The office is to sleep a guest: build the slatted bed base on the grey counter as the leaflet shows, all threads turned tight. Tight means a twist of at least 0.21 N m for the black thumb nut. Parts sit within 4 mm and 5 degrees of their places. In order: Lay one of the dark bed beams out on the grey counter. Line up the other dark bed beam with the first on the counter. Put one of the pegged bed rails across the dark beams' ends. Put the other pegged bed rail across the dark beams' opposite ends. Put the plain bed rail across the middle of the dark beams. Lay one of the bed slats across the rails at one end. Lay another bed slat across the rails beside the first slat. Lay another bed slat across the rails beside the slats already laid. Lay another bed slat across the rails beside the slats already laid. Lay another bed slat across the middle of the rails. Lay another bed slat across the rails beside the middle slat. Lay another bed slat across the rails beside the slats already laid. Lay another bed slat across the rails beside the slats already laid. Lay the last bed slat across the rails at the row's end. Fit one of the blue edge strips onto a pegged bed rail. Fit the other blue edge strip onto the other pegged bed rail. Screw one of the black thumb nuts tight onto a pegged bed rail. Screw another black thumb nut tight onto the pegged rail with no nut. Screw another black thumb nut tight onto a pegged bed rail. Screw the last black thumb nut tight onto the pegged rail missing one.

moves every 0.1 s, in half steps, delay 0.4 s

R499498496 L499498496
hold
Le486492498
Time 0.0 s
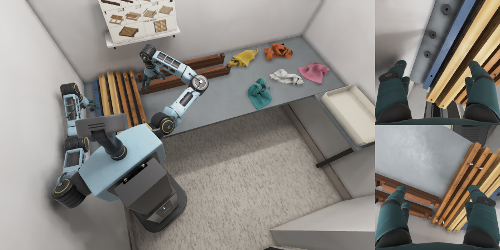C562 R454729450500600500426500432112t519434631i519566631m481566631r481434631e518696415 L348761415500600500574500568112t519566631i519434631m481434631r481566631e366727343

Le477492493
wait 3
L501500496
hold
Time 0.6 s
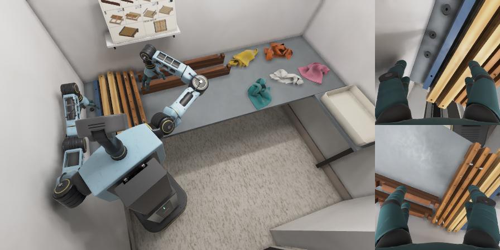C562 R454729450500600499426500432112t519434631i519566631m481566631r481434631e518696416 L348761415500600500574500568112t519566631i519434631m481434631r481566631e365727343

hold
B500499498
B502494492
B504487482
B506479471
B508472460
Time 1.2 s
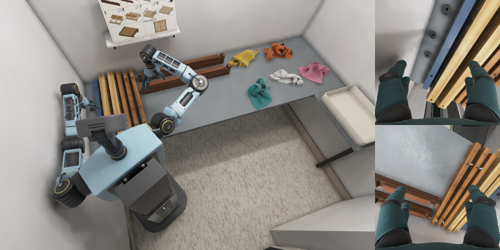C562 R454729450500600499426500432112t519434631i519566631m481566631r481434631e518696416 L348762415500600500574500568112t519566631i519434631m481434631r481566631e363726343

B510466451
B511460443
B512455436
B513450429
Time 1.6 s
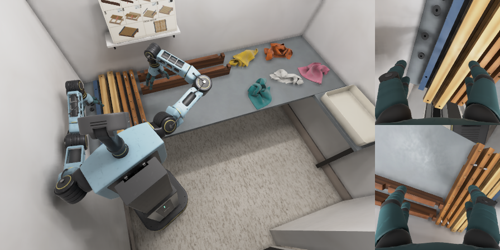C562 R462728453501600500423500436112t519434631i519566631m481566631r481434631e526696416 L355762423500600500577500564112t519566631i519434631m481434631r481566631e368726351

B513447424
B513444420
B514442418
B515441417
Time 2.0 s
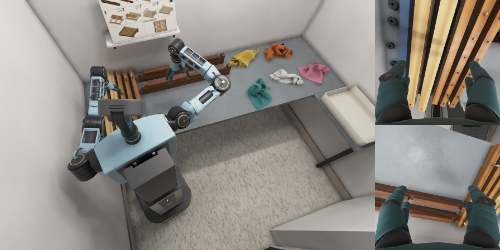C562 R494729462500600499414500449112t519434631i519566631m481566631r481434631e551696415 L384762450500600500586500551112t519566631i519434631m481434631r481566631e385726376

B514441417
R497498496 B514442419
B513445422
B513449426
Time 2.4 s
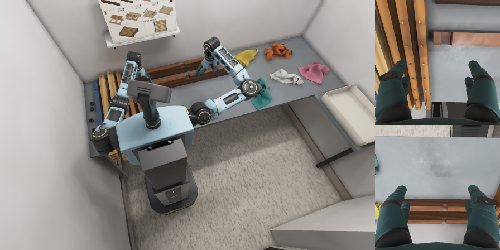C562 R542729466500600499405500470112t519434631i519566631m481566631r481434631e586696407 L432762480500600500595500530112t519566631i519434631m481434631r481566631e415726407

B512453432
B512457439
B510463447
B508469456
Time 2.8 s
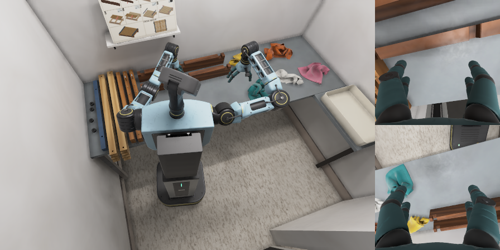C562 R591729458500600499400500493112t519434631i519566631m481566631r481434631e620696391 L487762498500600500600500507112t519566631i519434631m481434631r481566631e454727431

B507476466
B505483476
B503491486
hold
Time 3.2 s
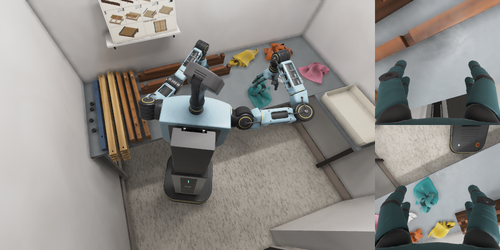C562 R627729444500600499401500512112t519434631i519566631m481566631r481434631e643696373 L531762502500600500599500488112t519566631i519434631m481434631r481566631e486727443

hold
hold
hold
hold
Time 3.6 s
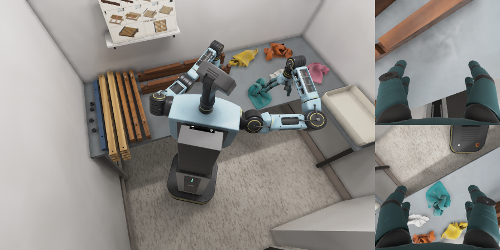C562 R641729436500600500402500519112t519434631i519566631m481566631r481434631e651696364 L550762501499600500598501481112t519566631i519434631m481434631r481566631e500727446

hold
hold
hold
hold
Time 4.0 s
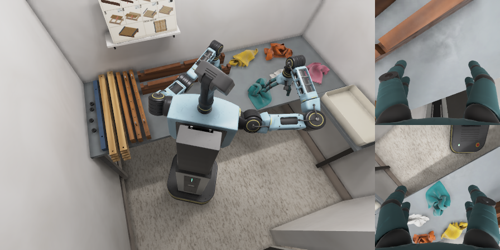C562 R640729437500600499402500519112t519434631i519566631m481566631r481434631e651696364 L549762502500600500598500481112t519566631i519434631m481434631r481566631e500726446

L496494503502504500500
L492486513506514499500e489488510
L482472531514530498500e471480526
L468458547520550499500e449472538
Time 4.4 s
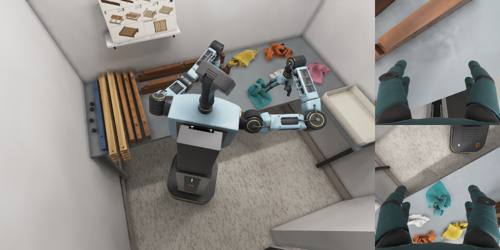C562 R640729436500600499402500519112t519434631i519566631m481566631r481434631e651696364 L550762501500600500598500481112t519566631i519434631m481434631r481566631e500726446

L452452559522568501500e430460546
L436454560521582505500e412452549
L415468555514588510500e394440548
L393484544506588513500e385436545
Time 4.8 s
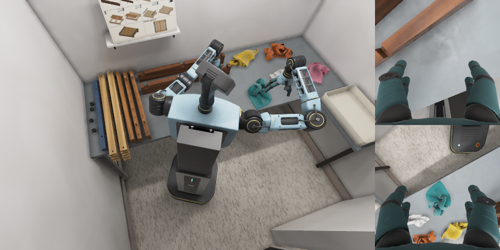C562 R641729436500600499402500519112t519434631i519566631m481566631r481434631e651696364 L549760503500600503597501474112t519566631i519434631m481434631r481566631e499725447

L373504530494582515500e377432532
L359518518486572512500e382438521
L357526506479560507500e390442510
L370528497476544503500e407454499
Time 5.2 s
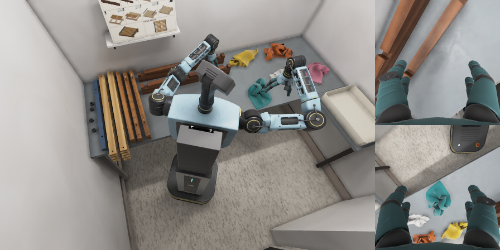C562 R640729437500600499402500519112t519434631i519566631m481566631r481434631e651696364 L541753514501599515578508438112t519566631i519434631m481434631r481566631e486719455

L396524491478530499500e431464496
L430516490484518498500e459476498
hold
hold
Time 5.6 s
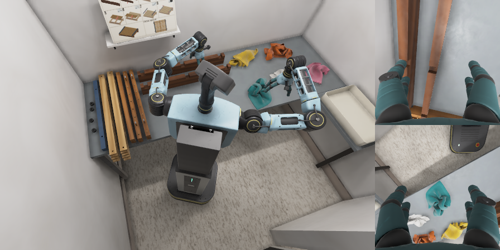C562 R640729437500600499402500519112t519434631i519566631m481566631r481434631e651696364 L520755518499599510544510411112t519566631i519434631m481434631r481566631e466709459

hold
hold
hold
hold
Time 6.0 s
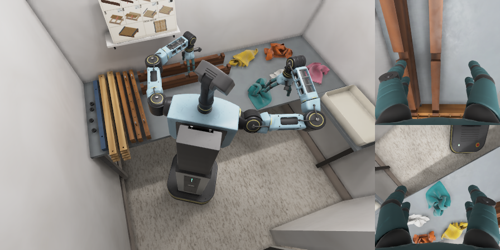C562 R640729436500600499402500519112t519434631i519566631m481566631r481434631e651696364 L507758516500600500531500405112t519566631i519434631m481434631r481566631e456704458

hold
L495498497
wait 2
L495498497
hold
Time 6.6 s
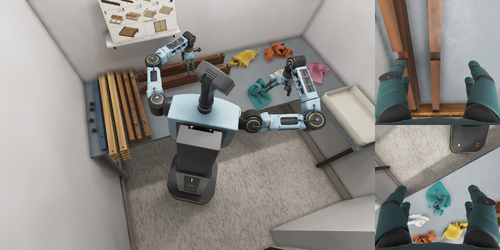C562 R640729437500600499402500519112t519434631i519566631m481566631r481434631e651696364 L506758516500600500531500405112t519566631i519434631m481434631r481566631e456704458

hold
hold
R498500498 L498502498
R498510498e500508502 L498512498e502512500
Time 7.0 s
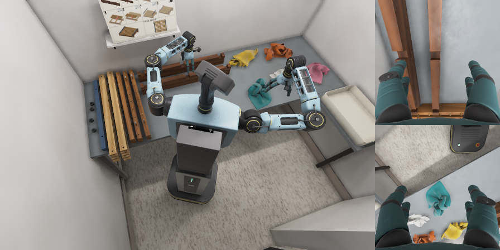C562 R640729437500600499402500519112t519434631i519566631m481566631r481434631e651696364 L506758516500600500531500405112t519566631i519434631m481434631r481566631e455704458

R498528498e500526502 L498528498e502530500
R498546498e500542502 L497546496e502546500
R498558498e500552500 L498558498e502556500
R498558498e500554500 L498560498e502558500
R497550496e500552502 L498552498e504554501
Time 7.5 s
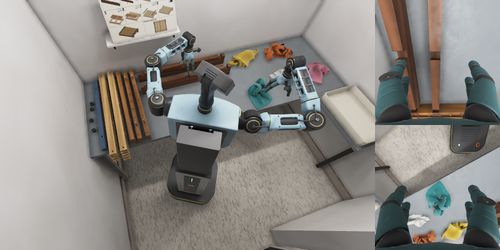C562 R640730437500600500402500519112t519434631i519566631m481566631r481434631e651697364 L506759516500600500531500405112t519566631i519434631m481434631r481566631e455704458

R497532496e501538504 L497534496e502540500
hold
hold
L498500498
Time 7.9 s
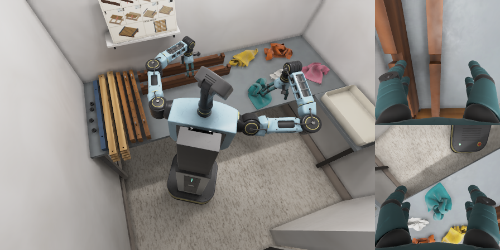C562 R640739437500600499402500519112t519434631i519566631m481566631r481434631e651704364 L506768516500600500531500405112t519566631i519434631m481434631r481566631e455712458

hold
hold
R481486497 L496504503
R463472493 L495510505
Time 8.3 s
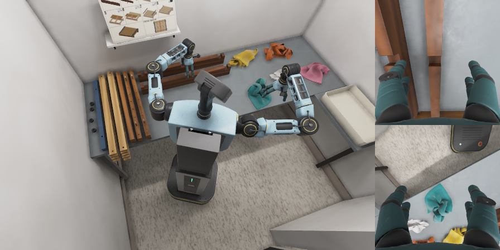C562 R640742436500600499402500519112t519434631i519566631m481566631r481434631e651710364 L506771516500600500531500405112t519566631i519434631m481434631r481566631e455717458

R440454488 L495518507
R425444487 L495526505
R427446486 L495534505
R438454489 L496538503
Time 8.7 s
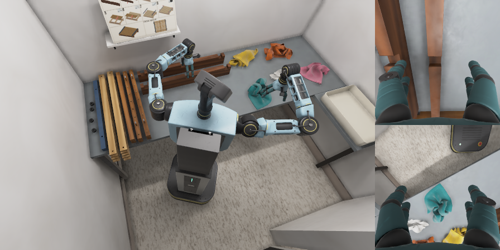C562 R639741436500600499402500519112t519434631i519566631m481566631r481434631e651709364 L506771516500600500531500405112t519566631i519434631m481434631r481566631e455717458

R460470492 L498536500502500500500
R479484495 L498530498t500494500i500506500m500506500r500494500
L498520498t500488500i500512500m500512500r500488500
L497512496t500488500i500512500m500512500r500488500
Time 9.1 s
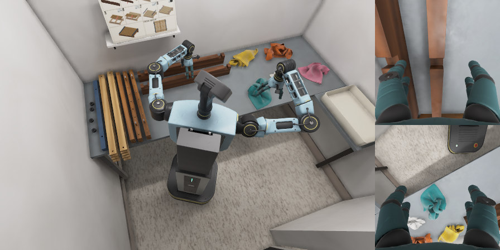C562 R629733435500600500402500519112t519434631i519566631m481566631r481434631e651706366 L505776518500600499531499405112t519566631i519434631m481434631r481566631e456718458

Lt500489500i500511500m500511500r500489500
Lt500489500i500511500m500511500r500489500
Lt500489500i500511500m500511500r500489500
Lt500489500i500511500m500511500r500489500
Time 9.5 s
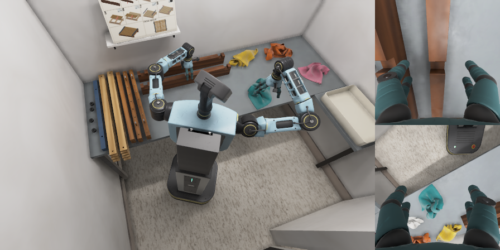C562 R625730434500600500402500519112t519434631i519566631m481566631r481434631e650703367 L505780518500600500531500405100t519557631i519442631m481442631r481558631e457721458

Lt500489500i500511500m500511500r500489500
Lt500496500i500510500m500510500r500490500
Lt500495500i500504500m500504500r500496500
R497498496 Lt500499500i500500499m500500499r500500499
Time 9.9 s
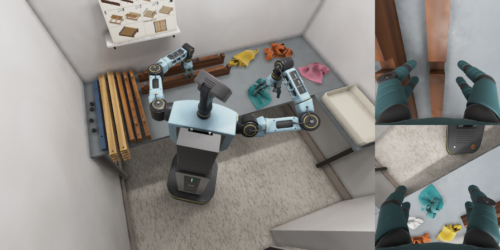C562 R625730434500600499402500519112t519434631i519566631m481566631r481434631e650703367 L505781518500600500531500405073t519544631i519454631m481454631r481546631e456721458

R495498497 Lt500493499i500508499m500508499r500492499
Lt500499500i500503500m500503500r500497500
R495498497 Lt500494499i500509499m500509499r500491499
Lt500502500i500499500m500499500r500501500
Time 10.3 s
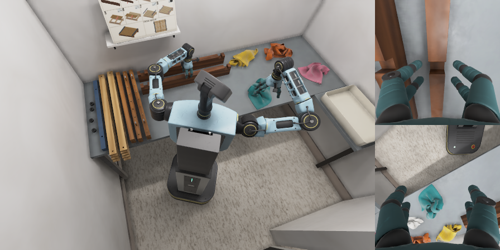C562 R625730434500600499402500519112t519434631i519566631m481566631r481434631e650703367 L505781518500600500531500405056t519536631i519464631m481464631r481536631e456721458

hold
hold
L498512498
L496526499
